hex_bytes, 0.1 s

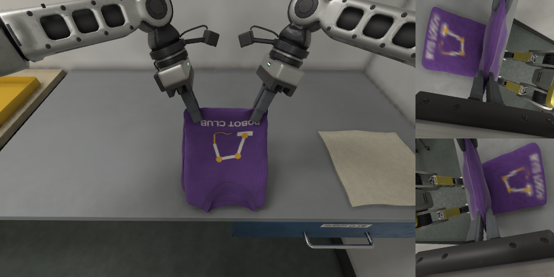R 108 302 337, -33 91 -27, -2 28 96, 7. L -25 301 334, 34 90 -25, 2 -28 -96, 7. Base. Head 0 49. Camera 1302, 0 75 66, 100 0 0

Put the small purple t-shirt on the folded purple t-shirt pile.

7F385F8248047F57F7F357F17A08258017EA7F6F3D800800800800800
